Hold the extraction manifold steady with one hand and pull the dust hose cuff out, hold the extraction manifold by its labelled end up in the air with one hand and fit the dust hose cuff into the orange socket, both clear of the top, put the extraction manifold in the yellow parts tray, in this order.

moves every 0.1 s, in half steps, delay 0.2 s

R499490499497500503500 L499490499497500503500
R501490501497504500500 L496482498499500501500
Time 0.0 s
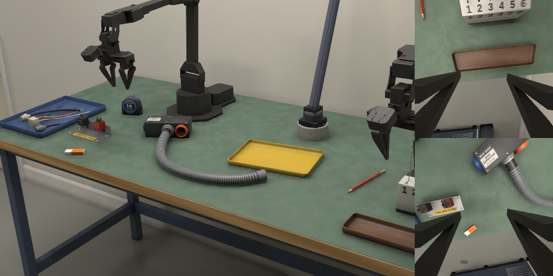C522 R425638706501600501575500434066 L602638550501600501575500433066

R508490506497508500500 L493470498500500500500
R516498512498518494500 L487444498
R527506519498530491500 L480414499
R534510523497538487500 L474390504
R538512525498542486500 L470374511499502501487
R541514525498544486500 L457384524498506504500
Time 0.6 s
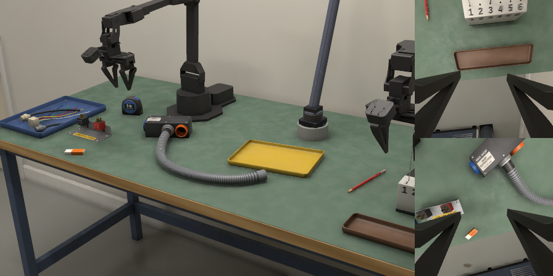C522 R427639707503600501571499430066 L601634550502600502575500433066

R541516525498544486500 L441404542497512505500
R540518524495544486500 L421430562497520505500
R538520522495544486500 L406452581497526508500
R538520522495544486500 L398466590497528508500
R538518522497544487500 L398472593496530511500
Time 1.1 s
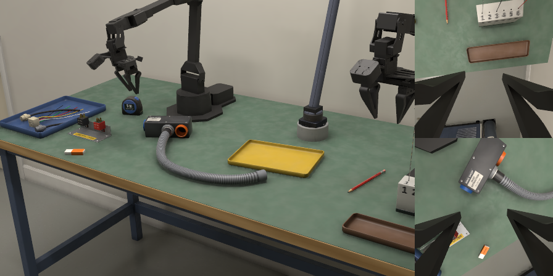C522 R435645712516599500544493410066 L592613555501600501572500430053

R538518522497544487500 L404476596496532511500
R541520522498546486500 L409480602495534512500
R540522521497546484500 L417490608495538512500
R538522522497546484500 L422502611495542512500
R533530519497538487500 L428504612495544512500
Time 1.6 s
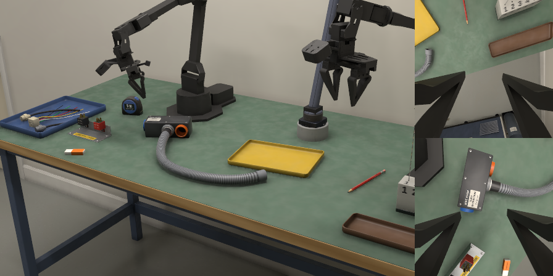C522 R443651717526596494513490401066 L573609574497600500555502417053

R526542514499530490500 L431498612495544515500
R517550507499518493500 L434494609493544517500
R507550502 L434492607495542518500
R500542500 L444496590495536515500
R497530500 L458496567496526511500
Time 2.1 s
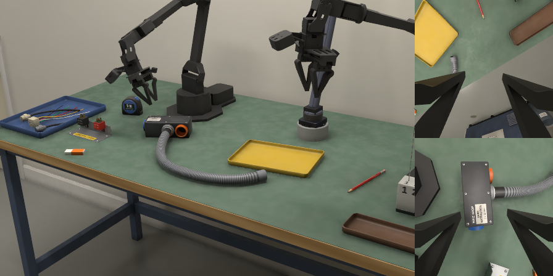C522 R450658721533594487488490401066 L558611596490599500528502404053

L474494539497516508500
R499508499
L491488505
hold
hold
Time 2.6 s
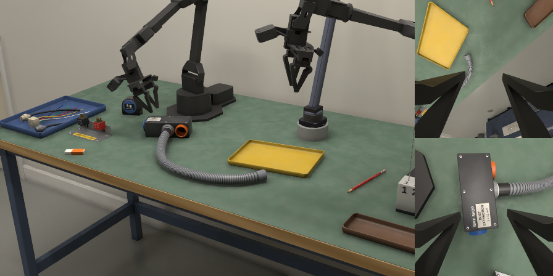C522 R450664721534593486486491401066 L551612609485599500511501401053

R499506501501496501500
R498516510505490506500
R499524511508488506500
R501524507504490504500
R504522502
R503520500
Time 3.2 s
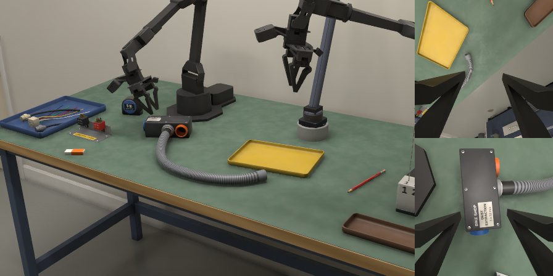C522 R450666722532594490489493401066 L551612609485599500510501401053

R503516497
R502512496
R498506489499500501500
R493498483497500503500
R491496481
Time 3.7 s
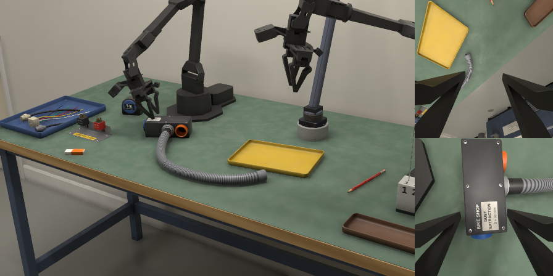C522 R450670723532594491491494401066 L551612609485599500510501401053

R488494481498500504500
R490498485501500504500
R491502490504500504500
R492506491505500503500
R492510491507500502500
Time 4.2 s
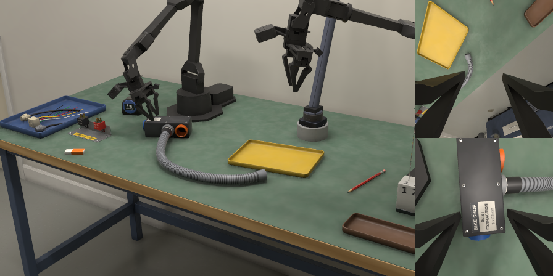C522 R450671721532594492491494401066 L551612609485599500510501401053

R492508491507500502500
R492504491
hold
hold
R493498493
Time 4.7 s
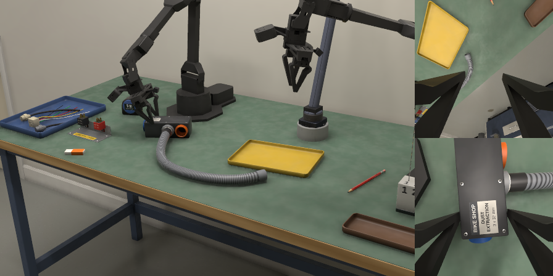C522 R450673721532595497491500400066 L551612609485599500510501401053

R498506494501498501500
R503518497503496500500
R506526500504496499500
R508530501504496499500
R506524500
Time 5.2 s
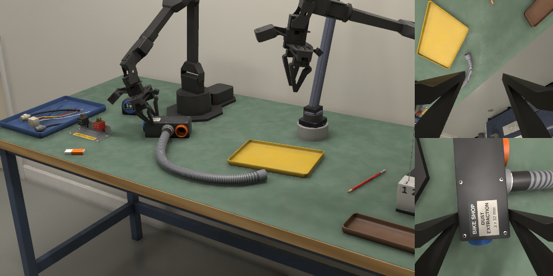C522 R450675721532595499492502400066 L551612609485599499510501401053

hold
hold
hold
hold
R501500499500498500460
R501500499500498500460
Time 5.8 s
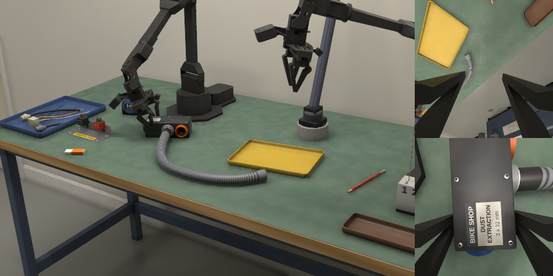C522 R451679721533594501493504400066 L551612609485599499510501401053

R501498499500498500460
R501498499500498500490
R498492494499498501490
R497478487497496503490
R499462477497494505500
R508446466497490505500
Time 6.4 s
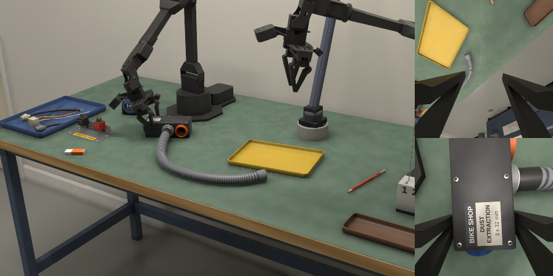C522 R451679721533594502493504400065 L551612609485599499510501401053

R518434460494486505500
R531430459490480501500
R542434463486476496500
R553440469479472489500
R561446473474466486500
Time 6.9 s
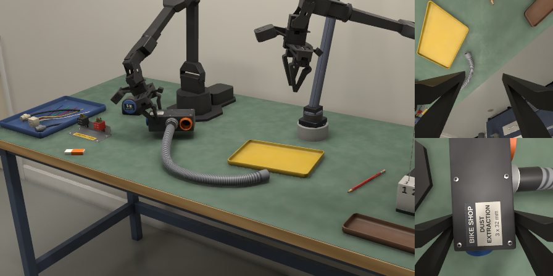C522 R454671717533594504501504400065 L551612609485599499510501401053

R563446471470464484500
R563444468465464485500
R563440466464464486500
R564436464463464485500 L496492504500502503500
R566436466464462484500 L494498511499506501500
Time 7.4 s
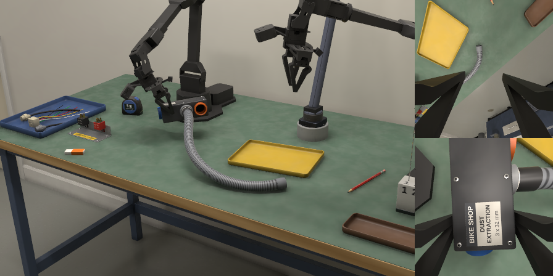C522 R465663713541591500521490403065 L551612609485599499510501401053

R566438466464462484500 L490504528499514501500
R567438467464464484500 L481508551497526505500
R569438466464464484500 L471512573498536510500
R570436467464464484500 L465518587498542513500
R570438467464462484500 L463520594496544514500
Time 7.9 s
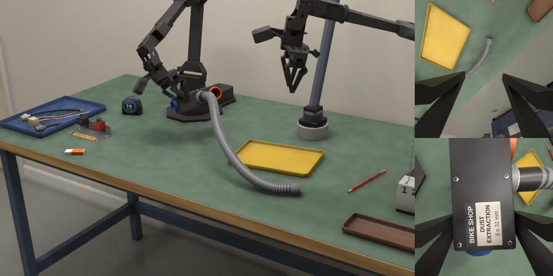C522 R478654708554584493543465417065 L549614614485599500502500400053

R568442469467464484500 L460516597498544515500
R562452464474468489500 L459514598497544518500
R551464455486474496500 L458516601499544517500
R540478443499482508500 L458512601500544518500
R529492434513490518500 L460514602499544517500
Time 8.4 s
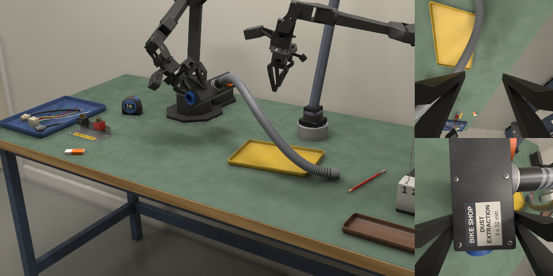C522 R491646703563577493557447437065 L542619632478597503472497404053

R523500429522494528500 L461512601499544517500
R520504426526496533500 L463514600499544517500
R520506426528496534500 L463514597499542517500
R519506427528496534500 L463514594500540516500
R519506427529496533500 L465524581501534513500
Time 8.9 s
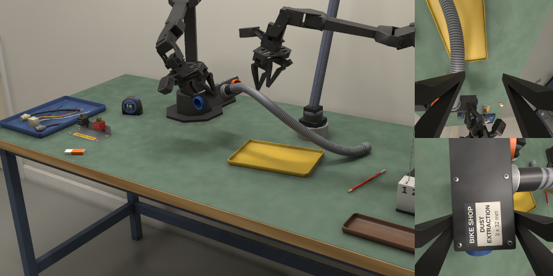C522 R496647691551586508567467434065 L534625652472596510444492418053

R519506427529496533500 L469538562499524508500
R521506428529498533500 L472548541
R521506430528498531500 L474550525501506504500
R519502440522498528500 L478544514
R516498454516496521500 L484534509
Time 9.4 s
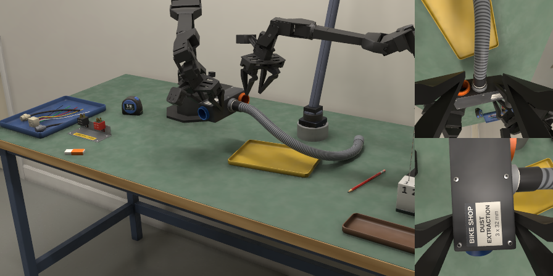C522 R499651679531591528571497430065 L529633664470595514430488429053

R510492469508496512500 L488518508
hold
hold
R505486493
hold
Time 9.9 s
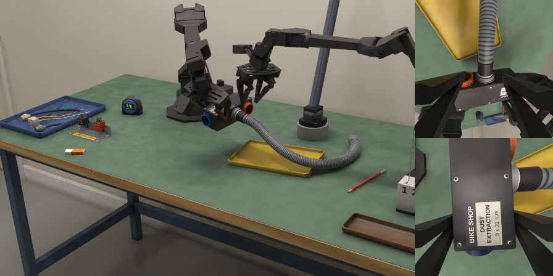C522 R501653671518590540570517431065 L526641666470594514430488430053

L494492502503498503497
L483496502505496506500
L473508503507494505500
L466522504510492505500
L467534502510492502500
L473538503507494502500
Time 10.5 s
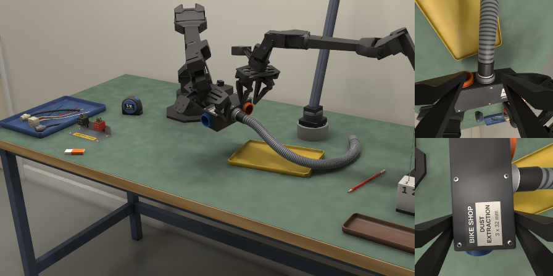C522 R501653670518590540570517431065 L525643667470594515430489429050

L481534503503496500500
L486528505
L491516505
hold
L494492502
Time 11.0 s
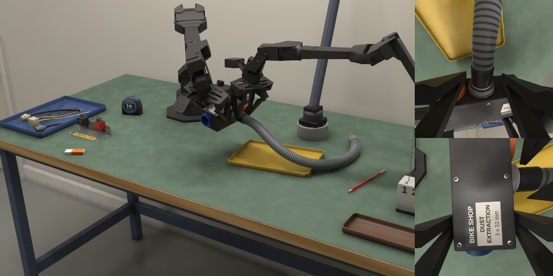C522 R501653670518590540570517431065 L521652667471594516433492427050

hold
L496490504503500503460
L497488503503500503460
L497488503503500503460
L496486501501500504463
